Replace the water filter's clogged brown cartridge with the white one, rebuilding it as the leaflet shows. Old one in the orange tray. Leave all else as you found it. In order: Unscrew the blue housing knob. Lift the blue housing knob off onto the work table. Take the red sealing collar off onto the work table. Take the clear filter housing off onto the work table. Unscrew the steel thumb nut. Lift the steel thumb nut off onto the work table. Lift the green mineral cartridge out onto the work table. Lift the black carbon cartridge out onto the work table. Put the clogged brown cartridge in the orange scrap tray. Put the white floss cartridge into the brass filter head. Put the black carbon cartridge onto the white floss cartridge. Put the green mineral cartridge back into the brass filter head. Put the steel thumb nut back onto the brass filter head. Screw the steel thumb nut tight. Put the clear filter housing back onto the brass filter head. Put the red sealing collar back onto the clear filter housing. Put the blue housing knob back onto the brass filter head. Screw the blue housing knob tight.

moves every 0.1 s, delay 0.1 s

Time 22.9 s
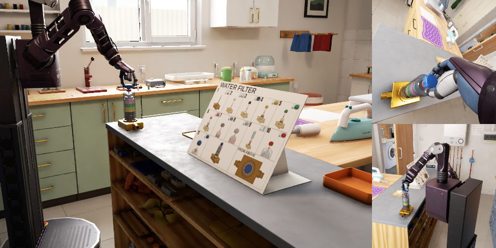C514 R433548659499600500600501508029t512519604i520561606m504560605r492534551l482533546e400476594

R498500501500445500500t501516496r500500498
R498500501500449500500r500501498l500501498
R498500501500453500500e493515483
R498500501501455500500
R498500501501455501500
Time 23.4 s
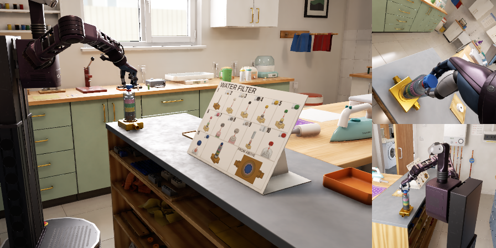C514 R434548659500600499555501583029t512519604i520561606m504560605r492534548l482535543e396489580

R498500501500454501500m501492497r499501499l500501500
R498500501500450500500
R497499501500446500500
R497499501501450500500
R497499501500460500500t502514497i499491498m500492498r500501500e517505524
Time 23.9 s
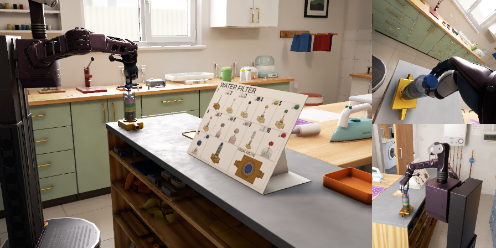C514 R434548659499600500473500596029t511519604i520561606m505560605r491535547l482536543e405500587

R497499501500474499500t501507499i500496499m500497499
R497499501500488499500t501500500i500501500m500501500r500499500
Rt500498500i500503500m500503500r500499500
Rt500497500i500505500m500505500
R499500501499500500500t501494500i500507500m500508500r500500502l500500501
